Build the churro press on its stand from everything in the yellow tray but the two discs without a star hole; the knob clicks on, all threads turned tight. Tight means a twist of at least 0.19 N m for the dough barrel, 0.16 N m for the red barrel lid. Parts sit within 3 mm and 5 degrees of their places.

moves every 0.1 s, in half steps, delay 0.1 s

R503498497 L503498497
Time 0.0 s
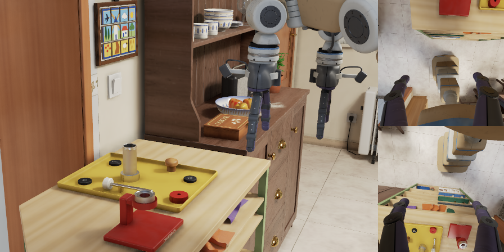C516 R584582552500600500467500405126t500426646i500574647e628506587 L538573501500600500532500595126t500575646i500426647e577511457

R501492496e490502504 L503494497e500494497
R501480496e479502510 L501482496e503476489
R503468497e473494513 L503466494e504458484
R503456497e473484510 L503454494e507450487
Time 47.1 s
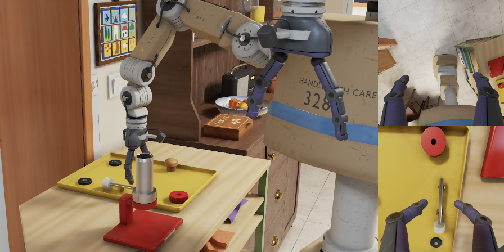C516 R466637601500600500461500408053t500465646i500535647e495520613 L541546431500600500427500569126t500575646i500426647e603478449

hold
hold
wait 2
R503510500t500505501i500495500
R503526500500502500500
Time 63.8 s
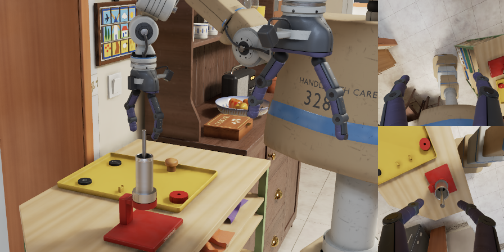C516 R476582548500600499571500429076t500453646i500546646e496492596 L541546431500600500427500569126t500575646i500426647e603478449

R478488574501444499500t500498500
R479522589503428500500
R489548591501414501500
R503560585501408501500e523528542
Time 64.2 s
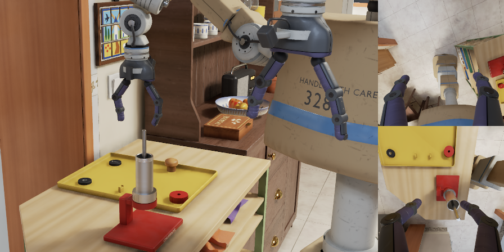C516 R471586565501600499596499473079t500452646i500548646e502498607 L541546432500600500427500569126t500575646i500426647e603478449

R520568579503402503500e526520537
R531572571503402503500e524516530
R541574561501402501500
R551578556501400501500
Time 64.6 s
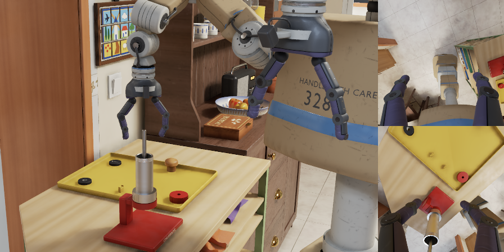C516 R476602581500600500590500544079t500451646i500548646e507502614 L541546431500600500427500569126t500575646i500426647e603478449

R558580549500402503500
R565582542499408501500
R568586534500426500500
R567590529501444501500
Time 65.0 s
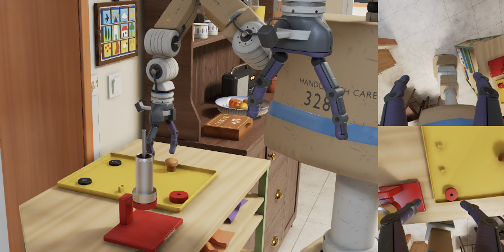C516 R488621590500600499544501590079t500451646i500548646e508507618 L541546431500600500427500569126t500575646i500426647e603478449

R554588522501466501500
R537574514500486500500
R524558507
R511536503
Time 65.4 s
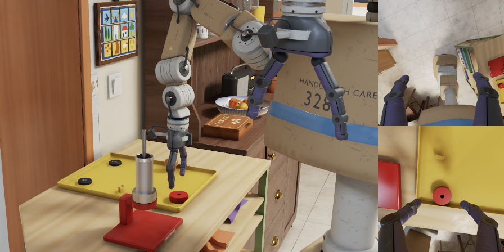C516 R496638593500600499529501596080t500451646i500548646e503517618 L541546431500600500427500569126t500575646i500426647e603478449

R506516500
R503502500501500501500
hold
hold
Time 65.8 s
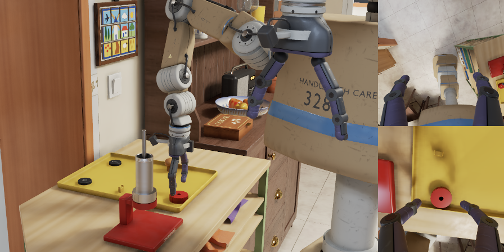C516 R497640593500600500529500596080t500451646i500548646e501519618 L541546431500600500427500569126t500575646i500426647e603478449

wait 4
R504510501t500505500i500495500
R506524500
R506530500i500495500
R503528500500500500500t500502500i500495500
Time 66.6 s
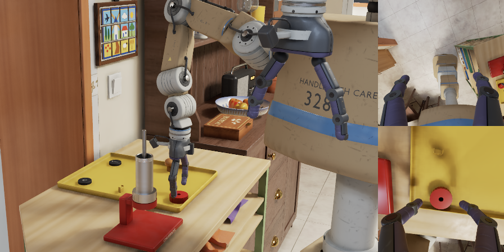C516 R497644593500600500529500596072t500456646i500544646e499523617 L541546431500600500427500569126t500575646i500426647e603478449

R503522500t500504500i500495500
R503514500t500504500i500495500
R503508500t500504500i500495500
Rt500505500i500495500
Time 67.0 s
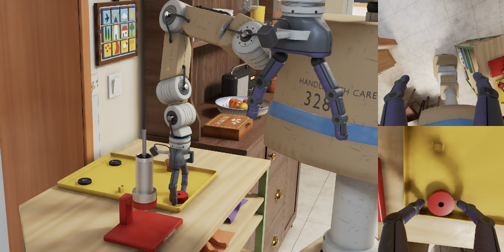C516 R497649593500600500529500596062t500460646i500539646e497527616 L541546431500600500427500569126t500575646i500426647e603478449

Rt500505500i500495500
Rt500505500
Rt500505500i500495500
Rt500505500
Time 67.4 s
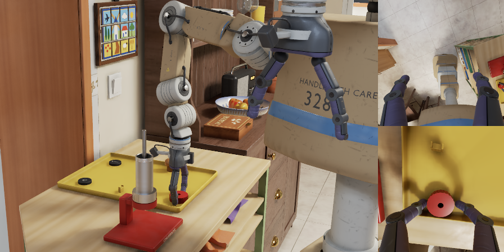C516 R497649593500600500529500596053t500466646i500536646e497527616 L541546431500600500427500569126t500575646i500426647e603478449

Rt500505500i500495500
Rt500506500i500495500
R503498500t500506500i500501500
Rt500502499i500498500
R503496500t500510497i500485497
R501482501t500518494i500471492
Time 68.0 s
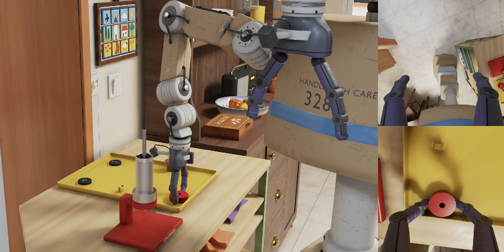C516 R497649593500600500529500596048t500470646i500534647e497527616 L541546431500600500427500569126t500575646i500426647e603478449

R496462499500498500500t500524492i500463487
R484436493500492500500
R470418487500484500500t500525492i500464487
R455406480500466500500
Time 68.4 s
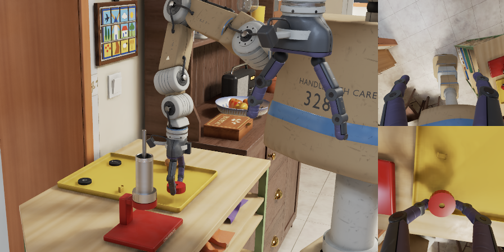C516 R493637592500600500523500597045t500471646i500533646e502518618 L541546431500600500427500569126t500575646i500426647e603478449

R443400475500448500500e525458503
R438398466500436500500
R436398459500428500500
R443400452501424499500
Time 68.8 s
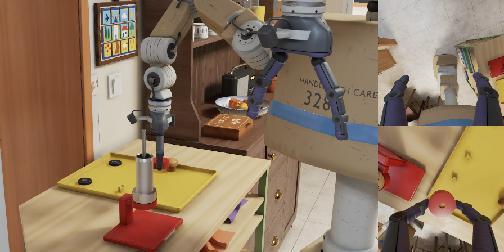C516 R480616585499600500479500598045t500471646i500533646e506509617 L541546431500600500427500569126t500575646i500426647e603478449

R449398444501422499500
R462402437500422500500e474484472
R473400428499422499500e476458456
R487402419499426499500e484430439
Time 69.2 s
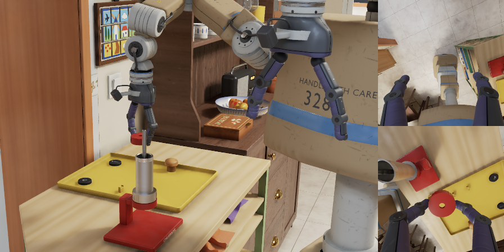C516 R471595572500600500429500570045t500471646i500533646e502503611 L541546431501600500427500569126t500575646i500426647e603478449

R501406414499436499500e490428434
R515416411499454499500e494442441
R525430412497472500500
R531458424e488474455
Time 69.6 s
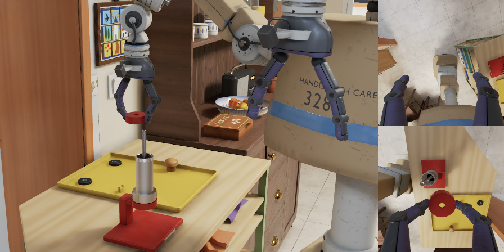C516 R473577553499600501409499541045t500471646i500533646e501489598 L541546431500600500427500569126t500575646i500426647e603478449

R528490443499496499500e480492466
R517516466
R508532486
R506534497
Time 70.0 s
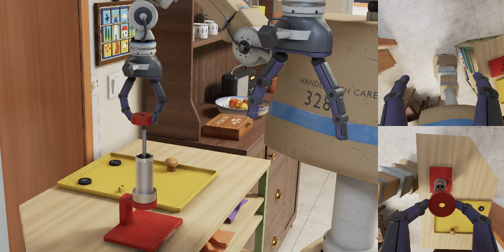C516 R476579545500600501408500539045t500471646i500533646e497489593 L541546431500600500427500569126t500575646i500426647e603478449

R506528500
R506514500
hold
hold
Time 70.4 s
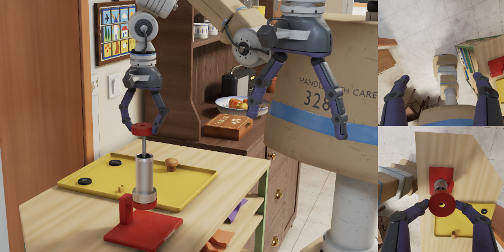C516 R476584545500600500408500539045t500471646i500533646e495491592 L541546431500600500427500569126t500575646i500426647e603478449

hold
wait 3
R506498500
R508500500
R508506500
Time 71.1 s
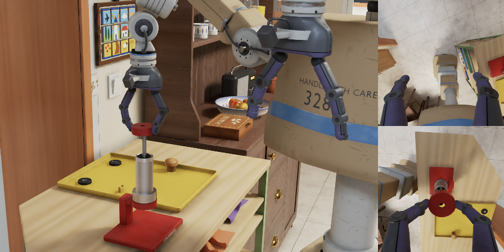C516 R477584545500600500408500539045t500471646i500533646e495491593 L541546431500600500427500569126t500575646i500426647e603478449

R506514500
R504524501
R504534501
R503542500
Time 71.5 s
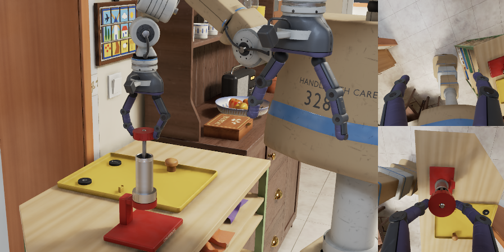C516 R477589545500600500408500539045t500471646i500533646e492494592 L541546431500600500427500569126t500575646i500426647e603478449

R503546500
R504536501
R504524501
R504516501
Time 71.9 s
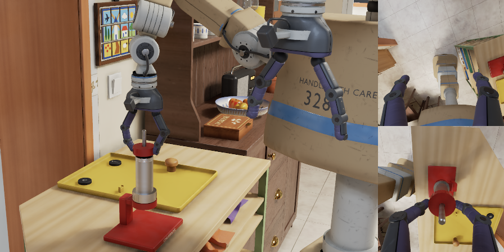C516 R477598545500600500408500539045t500471646i500533646e488499590 L541546431500600500427500569126t500575646i500426647e603478449

R503512500500506500500
R501506499499532501500
R501502499499560501500
R501504499500584500500
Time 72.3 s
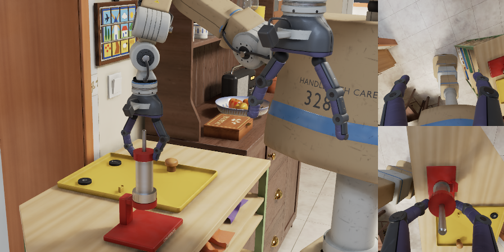C516 R477600545500600500415500553045t500471646i500533646e487500590 L541546431500600500427500569126t500575646i500426647e603478449

R501504499500602500500
R501502499500608500500
R501502499499610499500
R501504499499610499500
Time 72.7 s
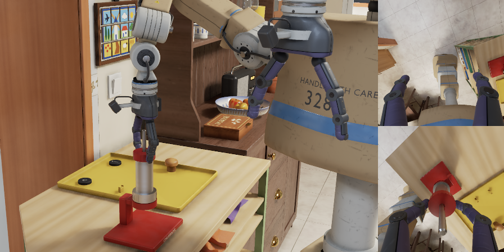C516 R477600545500600500473500596045t500471646i500533646e487501590 L541546431500600500427500569126t500575646i500426647e603478449

R501504499500610500500
R501502499500610500500
R500502500500610500500
R501504501500608500500
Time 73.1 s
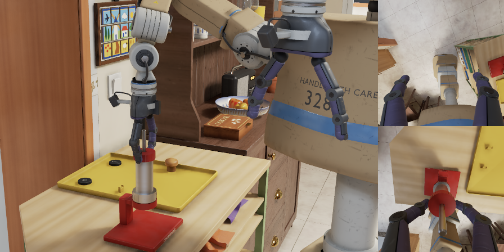C516 R476600545500600500551500586045t500471646i500533646e486501590 L541546431500600500427500569126t500575646i500426647e603478449

R501504501500610500500
R501502501500610500500
R501502501500610500500
R503504500500610500500
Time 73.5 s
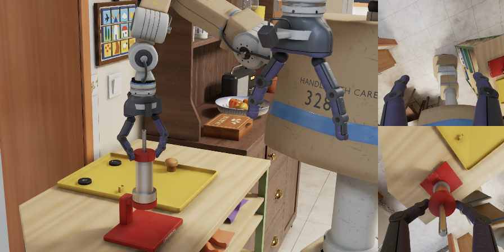C516 R476600545500600500598500521045t500471646i500533646e486503591 L541546431500600500427500569126t500575646i500426647e603478449

R503504500500608500500
R504502501500608500500
R504502501500610500500
R504504501500610500500
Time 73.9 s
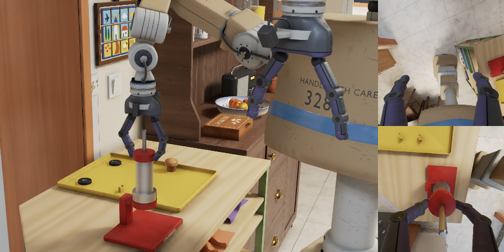C516 R476600546500600500583500444045t500471646i500533646e486504592 L541546431500600500427500569126t500575646i500426647e603478449

R504504501500608500500
R504502501500610500500
R504502501500610500500
R504504499500608500500
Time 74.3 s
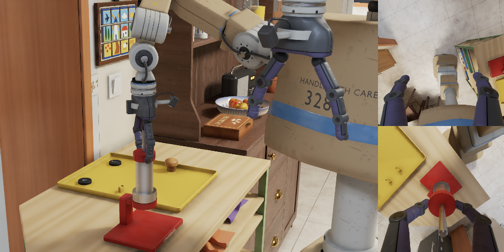C516 R476601546500600500518500402045t500471646i500533646e486505593 L541546431500600500427500569126t500575646i500426647e603478449

R504504499500610500500
R504502499500610500500
R504502499500606500500
R504504499500594500500
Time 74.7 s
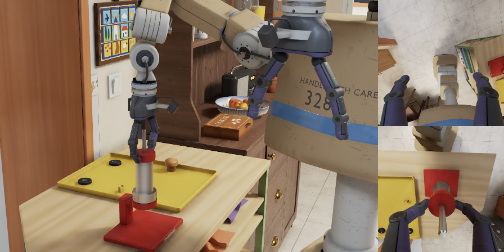C516 R477601546500600500441500419045t500470646i500532646e485505593 L541546431500600500427500569126t500575646i500426647e603478449

R504502499500574500500
R503502500500542500500
hold
hold
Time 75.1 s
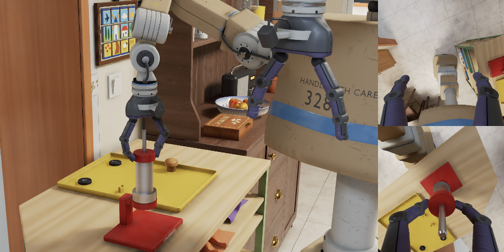C516 R477601546500600500412500452045t500470646i500532646e485505593 L541546431500600500427500569126t500575646i500426647e603478449

Rt500519495i500472492
Rt500506499i500490499
R501498499t500499500i500501500
R500496497500494500500t500497500i500503500
R501496499500470500500t500496500i500505500
R504496499500442500500t500493499i500507500
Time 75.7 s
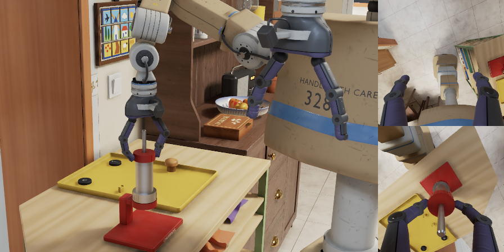C516 R476601546500600500415500448051t500466646i500534646e485505592 L541546431501600500427500569126t500575646i500426647e603478449

R504496499500418500500t500493500i500504501
R503496500500402500500t500496500
R504496501500396500500t500499500
R504496501499392501500t500501500
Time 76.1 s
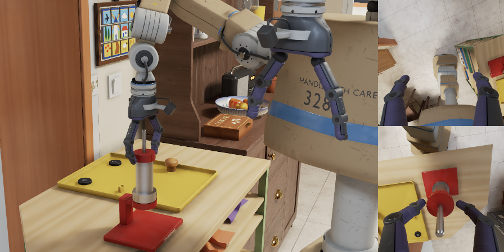C516 R476601545500600500462500407063t500460646i500539647e486504592 L541546431500600500427500569126t500575646i500426647e603478449

R503496500500394500500
R503496500500392500500
R503496500500394500500
R504498501500394500500
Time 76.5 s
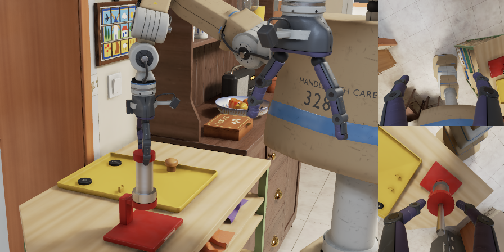C516 R476600545500600500541500409062t500461646i500539647e486503592 L541546431500600500427500569126t500575646i500426647e603478449

R504498501500394500500
R503496500500394500500
R503496500500394500500e499502499
R504496499500394500500
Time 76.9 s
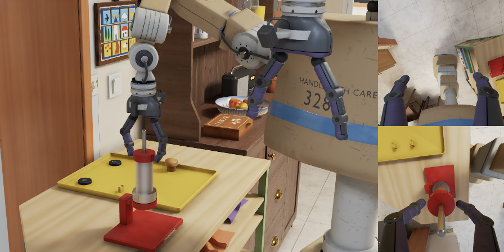C516 R476600545500600500594500465062t500461646i500539647e486503591 L541546431500600500427500569126t500575646i500426647e603478449

R503496500499394501500
R504496501499394501500
R504498501500392500500
R503498500500394500500
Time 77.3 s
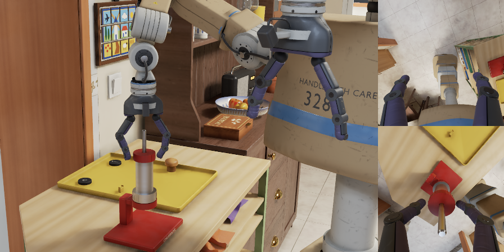C516 R476600545500600500590500543062t500461646i500539647e486502591 L541546431500600500427500569126t500575646i500426647e603478449

R503498500500396500500
R503496500499396501500
R504496501499410501500
R504496501500430500500
